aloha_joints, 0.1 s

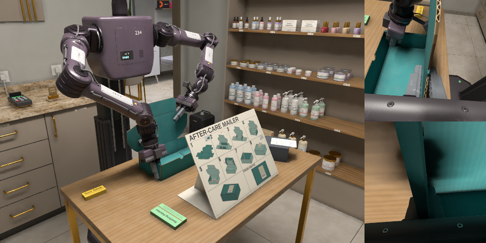R joints 68 31 -116 98 -44 -41 -31, 429 -107 821, 34 -1 -94, 1 100 -1, 9. L joints 47 78 -86 126 -29 15 37, 305 97 990, -1 -81 -58, -100 0 2, 11. Torso joints 851. Base. Camera 1246 -743 1454, -68 64 -36, 69 73 0
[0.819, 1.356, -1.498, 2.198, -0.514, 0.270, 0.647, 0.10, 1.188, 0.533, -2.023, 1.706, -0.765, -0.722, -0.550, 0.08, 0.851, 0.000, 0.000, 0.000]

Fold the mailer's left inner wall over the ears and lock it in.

[0.815, 1.357, -1.500, 2.203, -0.506, 0.260, 0.646, 0.22, 1.183, 0.532, -2.040, 1.712, -0.730, -0.752, -0.560, 0.00, 0.850, 0.000, 0.000, 0.000]
